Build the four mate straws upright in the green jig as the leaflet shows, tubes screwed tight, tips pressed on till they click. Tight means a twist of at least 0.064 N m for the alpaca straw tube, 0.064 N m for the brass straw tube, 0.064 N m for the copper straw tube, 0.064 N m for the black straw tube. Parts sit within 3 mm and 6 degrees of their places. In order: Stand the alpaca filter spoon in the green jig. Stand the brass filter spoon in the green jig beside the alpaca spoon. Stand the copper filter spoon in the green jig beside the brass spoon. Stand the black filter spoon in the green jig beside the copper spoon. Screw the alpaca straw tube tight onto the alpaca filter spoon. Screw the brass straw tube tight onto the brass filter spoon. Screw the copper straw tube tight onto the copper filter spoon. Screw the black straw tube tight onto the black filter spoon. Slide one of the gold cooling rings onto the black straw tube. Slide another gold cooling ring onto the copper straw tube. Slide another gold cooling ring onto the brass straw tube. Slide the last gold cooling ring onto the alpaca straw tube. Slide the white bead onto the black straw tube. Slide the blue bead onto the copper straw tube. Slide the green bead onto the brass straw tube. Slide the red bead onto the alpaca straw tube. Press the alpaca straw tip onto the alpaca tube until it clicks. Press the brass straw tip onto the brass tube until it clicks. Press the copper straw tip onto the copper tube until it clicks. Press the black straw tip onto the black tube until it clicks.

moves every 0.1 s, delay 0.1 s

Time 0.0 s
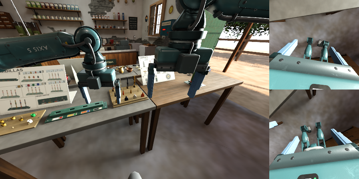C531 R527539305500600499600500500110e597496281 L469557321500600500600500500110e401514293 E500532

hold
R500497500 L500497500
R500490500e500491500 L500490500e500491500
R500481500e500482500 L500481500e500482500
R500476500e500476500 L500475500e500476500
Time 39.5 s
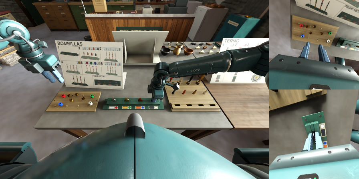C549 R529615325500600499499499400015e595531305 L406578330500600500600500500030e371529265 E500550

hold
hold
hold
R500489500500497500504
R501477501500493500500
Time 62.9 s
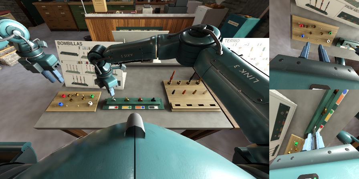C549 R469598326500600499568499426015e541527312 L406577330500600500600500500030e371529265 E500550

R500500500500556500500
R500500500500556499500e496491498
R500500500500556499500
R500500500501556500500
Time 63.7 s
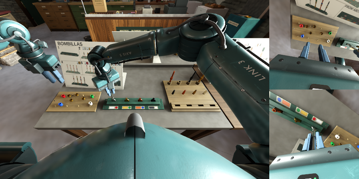C549 R469598326500600499418500442015e539522311 L406578330500600500600500500030e371529265 E500550

R500500500500556500500e495489496
R500500500500556500500
R500500500500556500500
R500500500500556500500
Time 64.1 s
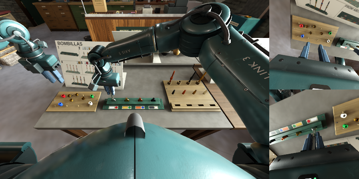C549 R469598326500600499400500508015e538517310 L406578330500600500600500500030e371529265 E500550

R500500500500556500500
R500501500500556500500
R500501500500555500500
R500500500500550500500
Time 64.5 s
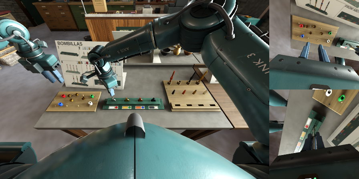C549 R469598326500600499445501583015e536513308 L406578330500600500600500500030e371529265 E500550

R500500500500542500500
R500500500500525500500
R500500500500510500500
hold
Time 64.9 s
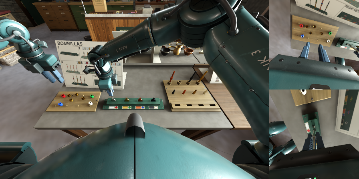C549 R469598326500600499499501600015e534510306 L406578330500600500600500500030e371529265 E500550

hold
R500500500500483500513
R500500500500466500500
R500501500500453500500
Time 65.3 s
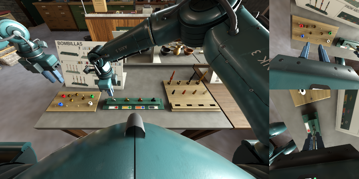C549 R469598326500600499493501600018e534511306 L406578330500600500600500500030e371529265 E500550

R499501500500448500500
R500500500500445500500
R500500500500444500500
R500500500500444500500
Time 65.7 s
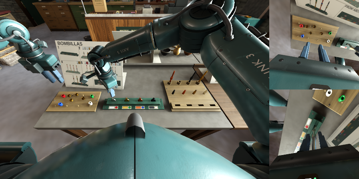C549 R469598326500600499429501571028e537515309 L406578330500600500600500500030e371529265 E500550

R500500500500444500500
R500500500500445500500
R500500500500445500500
R500500500500445500500
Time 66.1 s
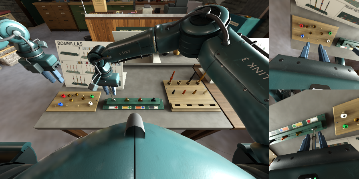C549 R469598326500600499400500498028e539519310 L406578330500600500600500500030e371529265 E500550

R500500500500444500500
R500500500500443500500
R500500500500444500500
R500500500500444500500e502504501
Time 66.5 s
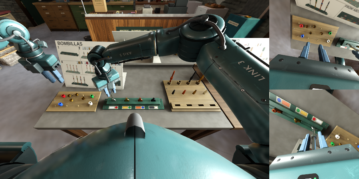C549 R469598326500600499431500428028e540523311 L406578330500600500600500500030e371529265 E500550

R500500500500444500500
R500500500500444500500
R500500500499444500500
R500500500500444500500
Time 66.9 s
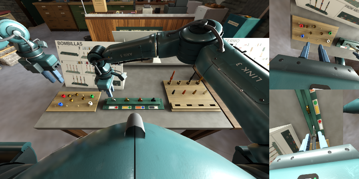C549 R469598326500600499504499400028e541525312 L406578330500600500600500500030e371529265 E500550

R500500500500445500500
R500500500500445500500
R500500500500444500500
R500501500500444500500
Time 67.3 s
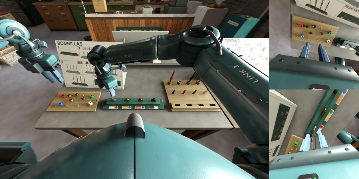C549 R469598326500600499574499433028e541528312 L406578330500600500600500500030e371529265 E500550

R500500500500444500500
R500500500500445500500
R500500500500445500500
R500500500500444499500
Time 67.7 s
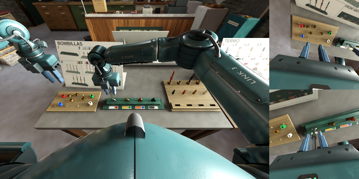C549 R469598326500600499600500506028e542530313 L406578330500600500600500500030e371529265 E500550

R500500500500445499500
R500500500500450500500
R500500500500460500482
R500500500500491500500e498498500
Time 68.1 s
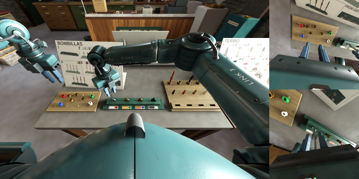C549 R469598326500600499568500574028e542531313 L406578330500600500600500500030e371529265 E500550

R500500500500523500500
R500500501500544500500
R500500501500552500500
R500500500500556500494
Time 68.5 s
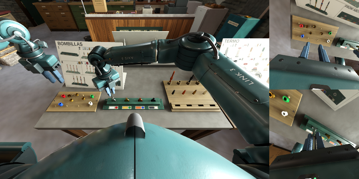C549 R469598326500600499579500561015e542531313 L406578330500600500600500500030e371529265 E500550

R500500500500556500500
R500500500500555500500e499493499
R500500500500556500500
R500500500501556500500
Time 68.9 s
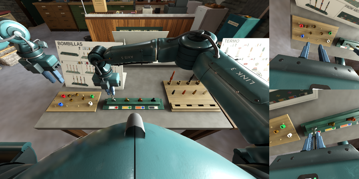C549 R469598326500600499599500487014e542529313 L406578330500600500600500500030e371529265 E500550

R500500500501555500500
R500500500500555500500
R500500500500556500500
R500500500500556500500
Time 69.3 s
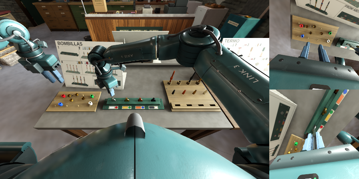C549 R469598326500600499560499420014e541527312 L406578330500600500600500500030e371529265 E500550

R500500500500555500500
R500500500500556500500
R500500500500556500500e497491498
R500500500500555500500
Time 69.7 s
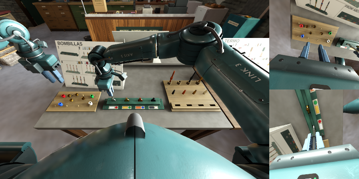C549 R469598326500600499484499401014e541525312 L406578330500600500600500500030e371529265 E500550

R500500500500556499500
R500500500500556499500
R500500500500555500500
R500500500500555500500
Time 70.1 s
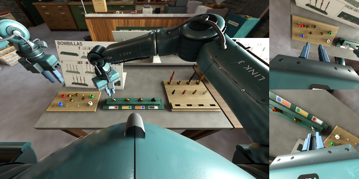C549 R469598326500600499418500442014e539522311 L406578330500600500600500500030e371529265 E500550

R500500500500556500500
R500500500500555500500
R500500500500555500500
R500500500500556500500e494487495
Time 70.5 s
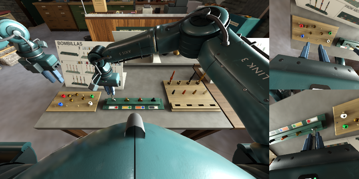C549 R469598326500600499400500508014e539519310 L406577330500600500600500500030e371529265 E500550

R500500500500556500500
R500500500500555499500
R500500500500554499500
R500500500500550500500
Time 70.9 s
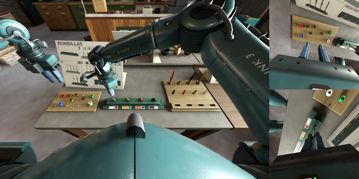C549 R469598326500600499444501583014e536514308 L406578330500600500600500500030e371529265 E500550

R500500500500543500500
R500500500500526500500
hold
hold
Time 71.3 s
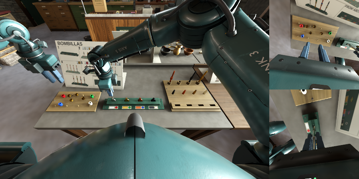C549 R469598326500600499498501600014e534511306 L406578330500600500600500500030e371529265 E500550

hold
R500500500500483500513
R500500500500466500500
R500500500500453500500
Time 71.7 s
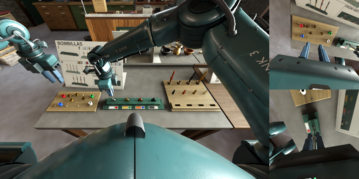C549 R469598326500600499492501600015e534511307 L406578330500600500600500500030e371529265 E500550

R500500500500448500500
R500500500500445500500
R501500500500444500500
R500500500500444500500
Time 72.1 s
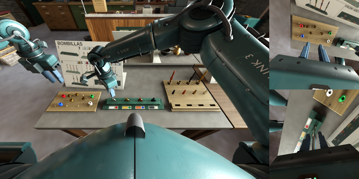C549 R469598326500600499436501577027e537515309 L406578330500600500600500500030e371529265 E500550

R500500500500444500500
R500500500500445500500
R500500500500445500500
R500501500500445500500
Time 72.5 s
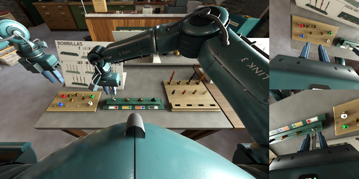C549 R469598326500600499400500497027e539519310 L406578330500600500600500500030e371529265 E500550

R500500500500444500500
R500500500499444500500
R500500500500444500500
R500500500500444500500
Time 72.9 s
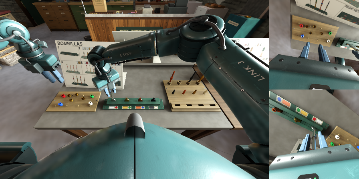C549 R469598326500600499432500427027e540523311 L406578330500600500600500500030e371529265 E500550

R500500500500444500500
R500500500500444500500
R500500500500445500500
R500500500499445500500
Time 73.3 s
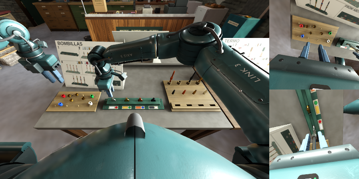C549 R469598326500600499505499400027e541526312 L406578330500600500600500500030e371529265 E500550

R500500500499444500500e500502500
R500500500500444500500
R500500499500444500500
R500500500500445500500
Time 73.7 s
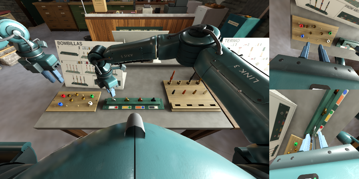C549 R469598326500600499575499434027e541527312 L406577330500600500600500500030e371529265 E500550

R500501500500445500500
R500500500500444500500
R500500500500444500500
R500500501500444500500
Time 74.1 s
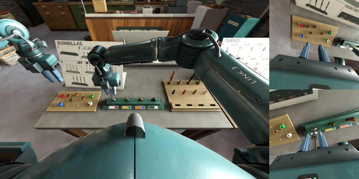C549 R469598326500600499600500507027e542529313 L406577330500600500600500500030e371529265 E500550

R500500500500445500500
R500500500500450499500
R500500500500460499482
R500500500500490500500
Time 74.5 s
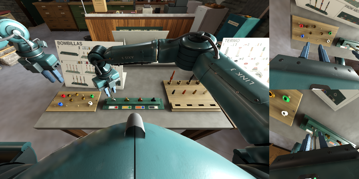C549 R469598326500600499572500569027e542531313 L406577330500600500600500500030e371529265 E500550

R500500500500521500500
R500500500500542500500
R500500500500550500500
R500500500500552500494e500493499
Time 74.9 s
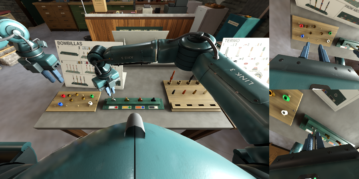C549 R469598326501600499571500570015e542531313 L406577330500600500600500500030e371529265 E500550

R500500500500552500500
R500500500500553500500
R500500500500553500500
R500500500500552500500
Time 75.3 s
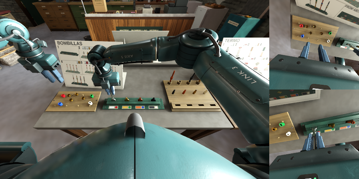C549 R469598326500600499600500494015e542529312 L406577330500600500600500500030e371529265 E500550

R500500500500553500500
R500500500501553500500
R500500500501553500500
R500500500500552500500
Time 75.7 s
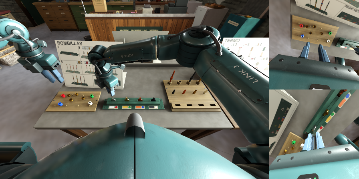C549 R469598326500600499569499427015e541527312 L406577330500600500600500500030e371529265 E500550

R500500500500552500500
R500500500500553499500
R500500500500553499500
R500500500500553500500
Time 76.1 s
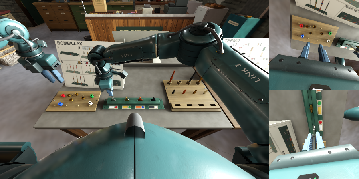C549 R469598326500600499501499400015e541525312 L406577330500600500600500500030e371529265 E500550

R500500500500552500500e498490498
R500500500500547500500
R500500500500540500500
R500500500500524500500
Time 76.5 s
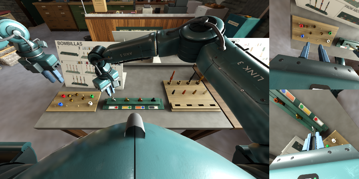C549 R469598326500600499440499420015e540523311 L406577330500600500600500500030e371529265 E500550

R500500500500509500500
hold
hold
R500500500500511500500
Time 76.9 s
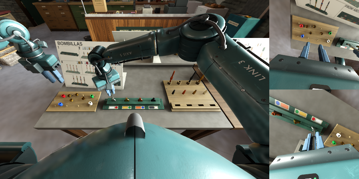C549 R469598326500600499419499441015e540522311 L406578330500600500600500500030e371529265 E500550

R500500500500522500500
R500500500500530500500
R500500500500533500500
R500500500500535500500
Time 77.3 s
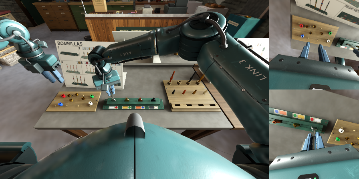C549 R469598326500600499409499458014e540521311 L406578330500600500600500500030e371529265 E500550

R500500500500534499500
R500500500500489500500
hold
hold
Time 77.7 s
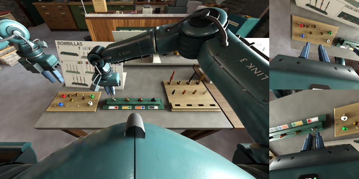C549 R469598326500600499400500500015e539520310 L406578330500600500600500500030e371529265 E500550

hold
hold
R500500500500508500500
R500500500500516500500
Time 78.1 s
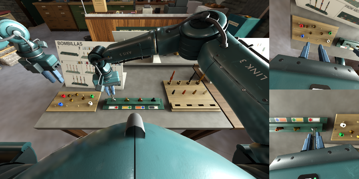C549 R469598326500600499403500477015e539521311 L406578330500600500600500500030e371529265 E500550

R500500500500520500500
R500500500500519500500
R500500500500513500500
hold
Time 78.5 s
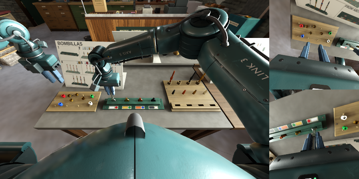C549 R469598326500600499400500505015e539520310 L406578330500600500600500500030e371529265 E500550

hold
R500500500500506500500
R500500500500512500500
R500500500500514500500
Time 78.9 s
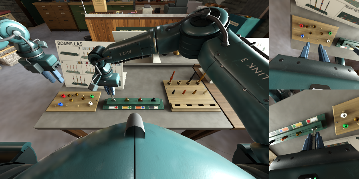C549 R469598326500600499401500512015e539519310 L406578330500600500600500500030e371529265 E500550

R500500500500513500500
R500500500500509500500
hold
hold
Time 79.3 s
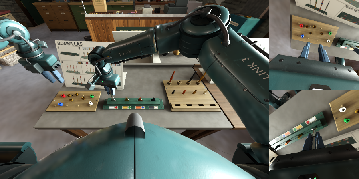C549 R469598326500600499403500526015e539519310 L406578330500600500600500500030e371529265 E500550

R500500500500496500500
R500500500500490500500
R500500500500487500500
R500500500500487500500
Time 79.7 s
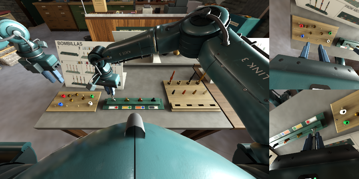C549 R469598326500600499402500518015e539519310 L406578330500600500600500500030e371529265 E500550

R500500500500492500500
hold
hold
R500500500500500500513
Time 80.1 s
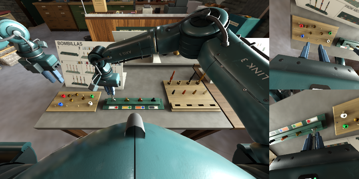C549 R469598326500600499400500508015e539520310 L406578330500600500600500500030e371529265 E500550

hold
hold
hold
hold
